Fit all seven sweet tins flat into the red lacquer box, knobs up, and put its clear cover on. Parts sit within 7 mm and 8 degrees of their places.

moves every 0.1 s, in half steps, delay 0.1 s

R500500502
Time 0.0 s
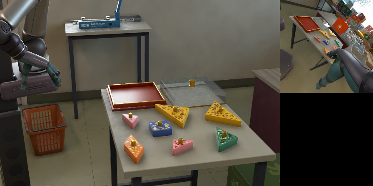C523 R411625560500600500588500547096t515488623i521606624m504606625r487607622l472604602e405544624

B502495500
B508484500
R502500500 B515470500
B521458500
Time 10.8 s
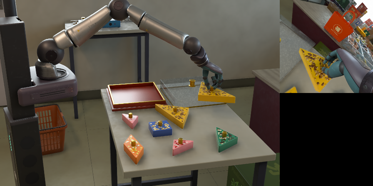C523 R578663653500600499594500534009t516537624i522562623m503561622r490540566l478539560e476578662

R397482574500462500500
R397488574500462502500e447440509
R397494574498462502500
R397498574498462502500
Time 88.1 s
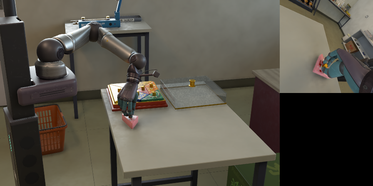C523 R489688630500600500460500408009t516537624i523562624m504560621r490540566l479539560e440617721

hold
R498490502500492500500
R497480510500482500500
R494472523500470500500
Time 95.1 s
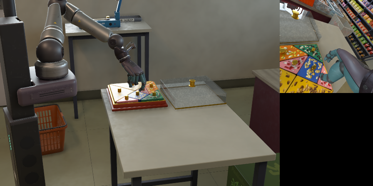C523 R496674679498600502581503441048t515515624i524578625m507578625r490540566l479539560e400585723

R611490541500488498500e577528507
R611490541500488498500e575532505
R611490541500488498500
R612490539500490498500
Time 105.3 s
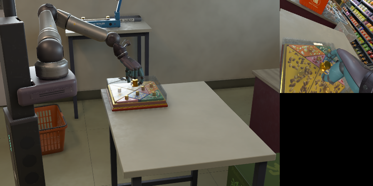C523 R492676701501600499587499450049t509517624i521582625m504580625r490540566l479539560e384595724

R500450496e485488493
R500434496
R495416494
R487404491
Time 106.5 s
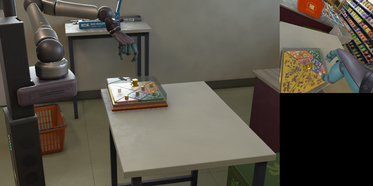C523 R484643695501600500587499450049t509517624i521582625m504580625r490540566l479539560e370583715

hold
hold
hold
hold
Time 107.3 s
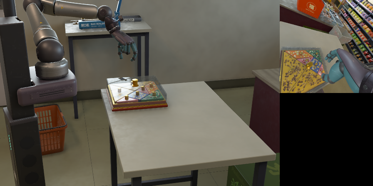C523 R483643695501600499587499450049t509517624i521582625m504580625r490540566l479539560e370582714

done
